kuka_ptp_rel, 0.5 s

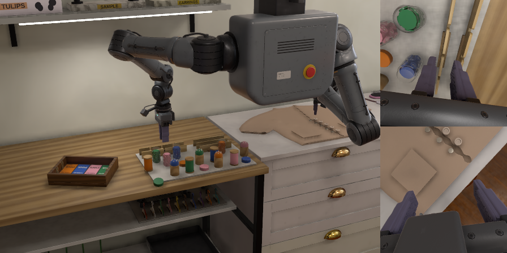R joints -24 13 14 136 61 -91 -25, 307 -470 149, 36 -31 -88, -64 -77 0, 94. L joints 94 38 -125 97 -58 -1 55, 474 253 88, 0 0 -100, 100 -4 0, 26. Torso joints 483. Camera -1267 833 812, 87 -35 -35, -38 -92 -2

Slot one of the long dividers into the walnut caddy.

R: PTP_REL {A1 -0.06, A2 -0.05, A3 -0.10, A4 0.01, A5 0.03, A6 0.09, A7 0.03}
L: PTP_REL {A1 -6.82, A2 -1.57, A3 0.73, A4 -5.66, A5 3.25, A6 -2.34, A7 -2.82}
